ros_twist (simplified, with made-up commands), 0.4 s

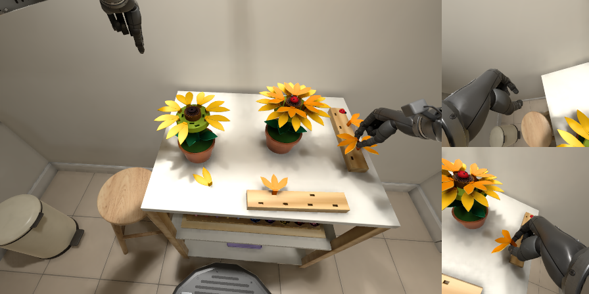R 478 -337 927, -1 30 -95, 100 1 -1, 1, tips 15 34 124, 16 58 125, 6 43 72, -10 41 64, -21 40 58. L 622 262 1094, 0 0 -100, -94 -35 0, 8, tips 15 -31 125, 16 -63 126, 7 -44 74, -10 -41 66, -21 -39 59. Base. Head 5 49. Camera 95 5 1359, 61 5 -79, 8 -100 -1

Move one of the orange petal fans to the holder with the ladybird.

right_twist: {linear: {x: 0.028, y: -0.016, z: -0.134}, angular: {x: 0.00, y: 0.00, z: 0.00}}
right_gripper: {position: 0.001}
right_thumb: {thumb_x: 0.000, thumb_y: 0.000, thumb_z: 0.000}
right_index: {index_x: 0.000, index_y: 0.000, index_z: 0.000}
right_middle: {middle_x: 0.000, middle_y: 0.000, middle_z: 0.000}
right_ring: {ring_x: 0.000, ring_y: 0.000, ring_z: 0.000}
right_little: {little_x: 0.000, little_y: 0.000, little_z: 0.000}
left_twist: {linear: {x: 0.000, y: 0.000, z: 0.000}, angular: {x: 0.00, y: 0.00, z: 0.00}}
left_gripper: {position: 0.007}
left_thumb: {thumb_x: 0.000, thumb_y: 0.000, thumb_z: 0.000}
left_index: {index_x: 0.000, index_y: 0.000, index_z: 0.000}
left_middle: {middle_x: 0.000, middle_y: 0.000, middle_z: 0.000}
left_ring: {ring_x: 0.000, ring_y: 0.000, ring_z: 0.000}
left_little: {little_x: 0.000, little_y: 0.000, little_z: 0.000}
cmd_vel: {linear: {x: 0.000, y: 0.000}, angular: {z: 0.000}}
head: {pan: 0.00, tilt: 0.00}
